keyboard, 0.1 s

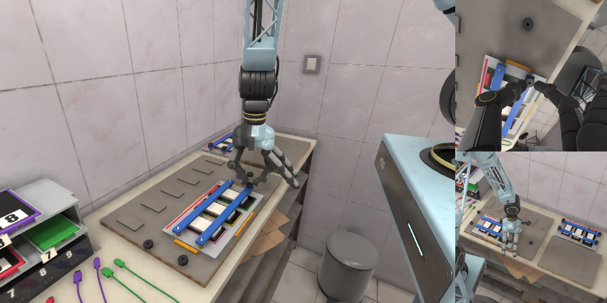R 72 370 585, 0 100 -1, 98 -1 -19, 12, tips 0 -20 176, 30 124 157, 0 16 178, -30 124 157. Camera 447, 0 43 90, 100 -1 0

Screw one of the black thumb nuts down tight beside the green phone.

> r1 w1 q12 thumb 0 1 0
